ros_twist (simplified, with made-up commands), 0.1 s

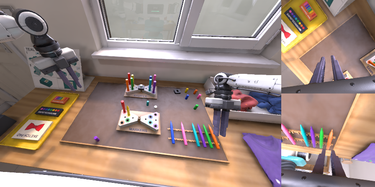R 352 -352 70, -72 0 -69, 0 -100 0, 18. L 460 361 210, 0 0 -100, 87 -50 0, 21. Base. Camera 149 8 528, 68 6 -73, 9 -100 0

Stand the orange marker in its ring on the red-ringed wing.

right_twist: {linear: {x: -0.007, y: 0.004, z: -0.071}, angular: {x: 0.01, y: -0.04, z: -0.04}}
right_gripper: {position: 0.019}
left_twist: {linear: {x: 0.000, y: 0.000, z: 0.000}, angular: {x: 0.00, y: 0.00, z: 0.00}}
left_gripper: {position: 0.021}
cmd_vel: {linear: {x: 0.000, y: 0.000}, angular: {z: 0.00}}
